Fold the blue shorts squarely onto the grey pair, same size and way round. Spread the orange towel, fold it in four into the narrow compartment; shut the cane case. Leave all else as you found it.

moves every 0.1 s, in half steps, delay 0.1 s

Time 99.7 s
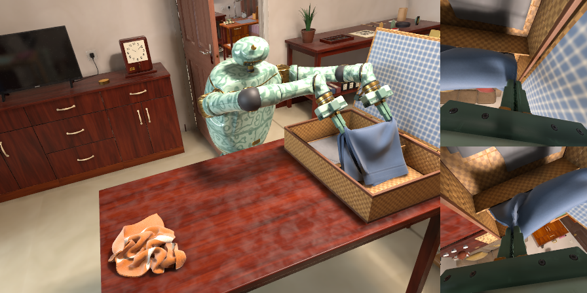C530 R606651513539572443592477533003e516609518 L654651530534573441593484533003e643634631

hold
hold
hold
R492506520505500502500 L492506520504498503500
R485514538510498502500 L487512537509498505500
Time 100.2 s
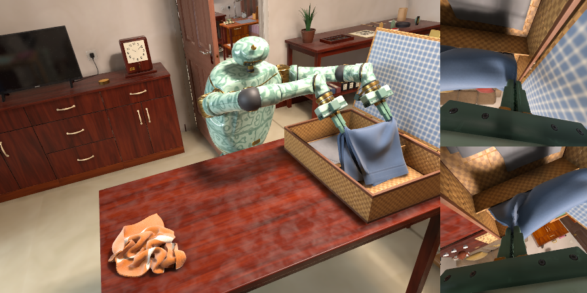C530 R606652513538573443592477533003e516609518 L654651530534574442593483533003e643634631

R484514545510498502500 L484514545509498505500
R484514545509498505500 L484514545509498505500
R486516545509498505500 L483516544511500504500
R485516543511498504500 L485516543511500504500
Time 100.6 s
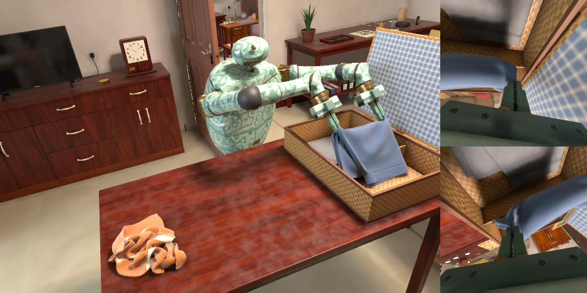C530 R603655523538578449592477533003e516608519 L651655540532579447593484533003e644634637

R485516538511498504500 L485516538511498504500
R486518536509498505500 L486518536511498504500
R487520533509498505500 L487518533509498505500
R487520533508500503500 L489518532509498505500
